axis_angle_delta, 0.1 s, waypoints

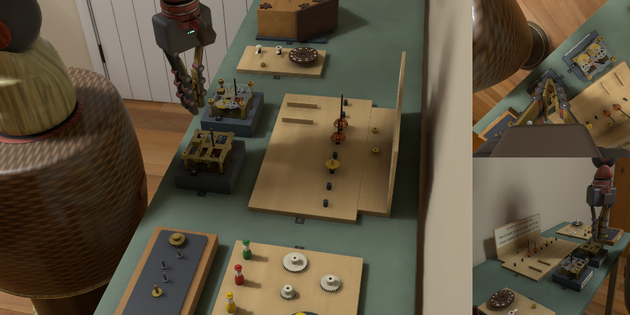R 317 53 124, 0 0 -100, 77 64 0, 9. Camera 499 -851 744, -10 76 -64, 100 6 -8

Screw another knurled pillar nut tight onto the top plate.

position: -0.7 -0.1 -2.8; rotation: 0.00 0.02 1.00 32.3; gripper: 0.7
